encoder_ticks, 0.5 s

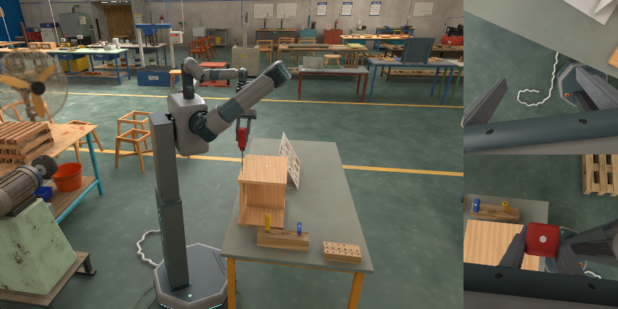R joints 134 25 -114 139 -43 84 37, 282 -198 535, -29 -41 -86, -82 57 0, 42. L joints 111 65 -102 105 -80 95 40, 553 424 488, 0 0 -100, 0 -100 0, 128. Torso joints 889. Base. Camera -354 -1663 1220, 33 84 -44, 93 -37 -1
3573,2333,751,3635,1557,3001,2468,42,3311,2783,892,3242,1143,3126,2503,128,889,0,0,2048

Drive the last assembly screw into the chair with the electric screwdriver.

3570,2336,747,3638,1551,2999,2469,32,3311,2783,892,3242,1143,3126,2503,128,889,0,0,2048
